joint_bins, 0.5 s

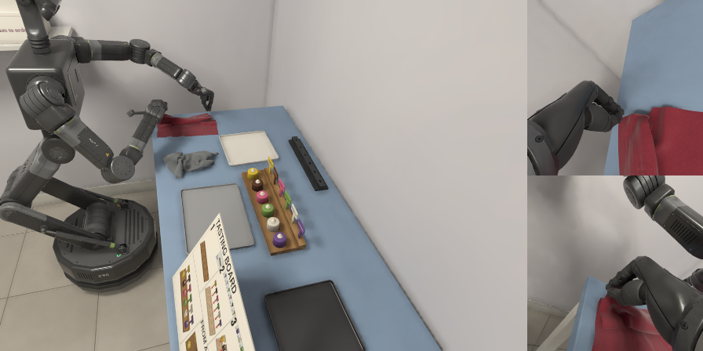R joints 36 17 -55 105 66 -48 -29, 365 136 869, 5 48 -88, 10 87 48, 0, tips 17 43 124, 24 49 125, 6 47 125, -10 43 56, -22 42 51. L joints 80 27 -91 79 40 -81 93, 617 179 862, 3 2 -100, -83 -56 -4, 0, tips 15 -41 124, 24 -49 125, 5 -50 125, -10 -41 63, -22 -40 57. Torso joints 288. Base. Camera 427 -1374 1770, 24 72 -66, 96 -26 7

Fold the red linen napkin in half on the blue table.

128 128 128 128 128 128 128 0 128 128 128 128 128 128 128 128 128 128 128 128 128 128 128 126 125 129 128 127 117 140 53 127 143 129 129 116 129 128 116 128 128 128 128 128 128 128 128 128 128 128
